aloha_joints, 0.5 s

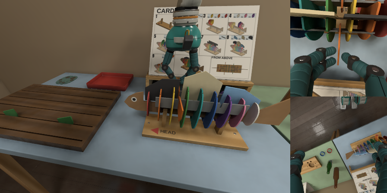R joints -18 147 61 98 -37 97 139, 316 -196 485, 0 0 -100, 0 100 0, 126, tips 0 -75 146, 12 74 147, -12 74 147. L joints 85 45 -74 80 -92 82 163, 536 138 133, 3 -4 -100, -36 93 -5, 9, tips 0 14 146, 12 -13 147, -12 -12 146. Torso joints 487. Base. Head 32 32. Camera 184 47 283, 72 44 -53, 52 -85 0
[1.476, 0.784, -1.293, 1.391, -1.603, 1.423, 2.851, 0.07, 0.000, 0.014, 0.146, 0.012, -0.013, 0.147, -0.012, -0.012, 0.146, -0.308, 2.557, 1.064, 1.703, -0.637, 1.694, 2.420, 1.00, 0.000, -0.075, 0.146, 0.012, 0.074, 0.147, -0.012, 0.074, 0.147, 0.487, 0.000, 0.000, 0.000, 0.552, 0.560]

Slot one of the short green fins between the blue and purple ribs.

[1.462, 0.958, -1.257, 1.572, -1.554, 1.462, 2.714, 0.08, 0.000, 0.014, 0.146, 0.012, -0.013, 0.147, -0.012, -0.012, 0.146, -0.308, 2.558, 1.065, 1.703, -0.637, 1.693, 2.421, 1.00, 0.000, -0.075, 0.146, 0.012, 0.074, 0.147, -0.012, 0.074, 0.147, 0.487, 0.000, 0.000, 0.000, 0.550, 0.558]
